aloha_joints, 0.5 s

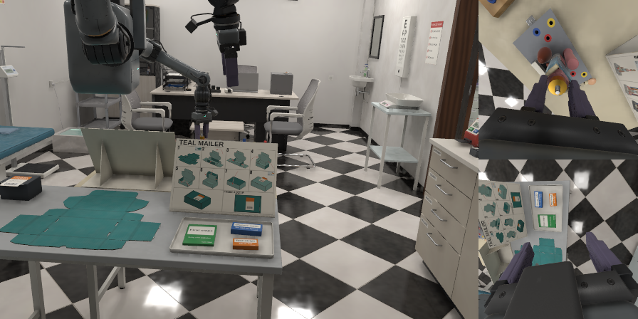R joints 5 125 14 124 -66 42 140, 374 -359 581, 12 19 -97, 2 -98 -19, 94. L joints 27 84 -54 84 -63 -3 -149, 334 614 185, 0 0 -100, -83 -56 0, 38. Torso joints 624. Base. Camera 264 -1461 681, 12 95 -28, 99 -12 4
[0.468, 1.470, -0.936, 1.470, -1.101, -0.045, -2.597, 0.40, 0.080, 2.189, 0.237, 2.161, -1.149, 0.730, 2.441, 1.00, 0.624, 0.000, 0.000, 0.000]

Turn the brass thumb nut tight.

[0.534, 1.477, -1.009, 1.478, -1.094, -0.036, -1.520, 0.40, 0.080, 2.190, 0.238, 2.160, -1.149, 0.732, 2.441, 1.00, 0.623, 0.000, 0.000, 0.000]
